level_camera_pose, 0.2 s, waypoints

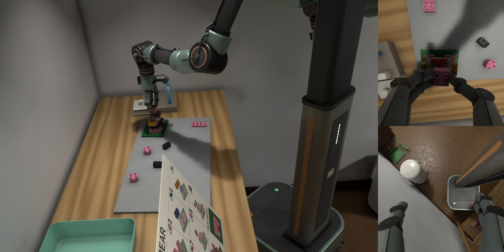R 545 636 1434, 27 94 -21, -69 3 -72, 126, tips 0 -75 146, 12 74 147, -12 74 147. L -201 715 1274, 0 100 0, -15 0 -99, 25, tips 0 22 144, 12 -21 146, -12 -21 146. Base. Camera 839, -4 54 84, 100 7 0
R636659609527594479431503428126t500500500i500500500m500500500 L450679569500600500485500401025t500500500i500500500m500500500 B500500500

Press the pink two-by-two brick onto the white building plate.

R636659608 L450680570500600500488500401011t500476489i500521492m500521492
